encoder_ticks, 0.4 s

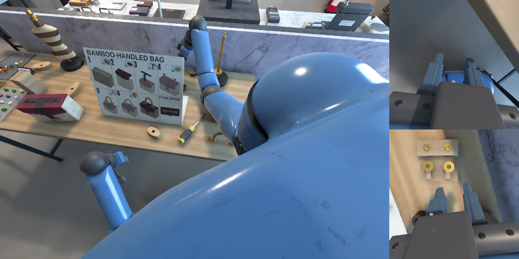R joints 27 50 71 24 -106 -51, 692 -427 940, 38 26 -89, 56 -83 0, 30. L joints -16 -1 126 0 -107 8, 451 109 794, 31 -9 -95, -15 -99 4, 36. Torso joints 551. Base. Head -39 61. Camera 81 -41 1459, 38 -30 -87, -63 -78 0
2354,2613,2857,2325,848,1464,30,1865,2042,3481,2048,835,2137,36,551,0,0,2048,1606,2742

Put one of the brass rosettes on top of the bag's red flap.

2336,2607,2849,2324,858,1455,30,1866,2042,3480,2049,835,2136,36,551,0,0,2048,1606,2742
